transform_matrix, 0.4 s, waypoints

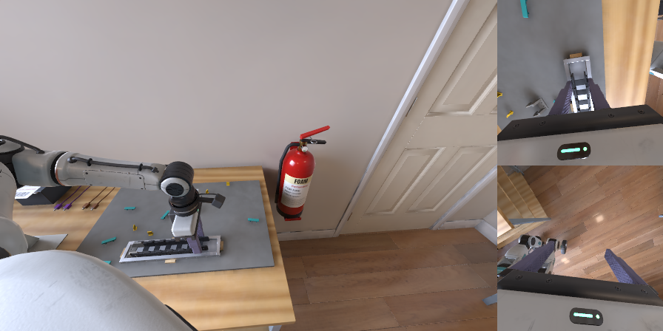R 341 -377 294, 0 0 -100, 0 -100 0, 128. L 311 327 46, 0 0 -100, -81 -58 0, 39. Base. Head 31 37. Camera 144 45 560, 68 42 -60, 52 -85 0
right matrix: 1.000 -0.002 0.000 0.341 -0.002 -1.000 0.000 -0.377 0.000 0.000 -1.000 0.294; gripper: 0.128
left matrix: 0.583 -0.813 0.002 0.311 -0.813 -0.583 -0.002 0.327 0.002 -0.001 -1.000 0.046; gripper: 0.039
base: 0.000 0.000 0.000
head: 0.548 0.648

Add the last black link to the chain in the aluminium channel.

left matrix: 0.583 -0.813 0.002 0.311 -0.813 -0.583 -0.001 0.326 0.002 -0.001 -1.000 0.042; gripper: 0.029
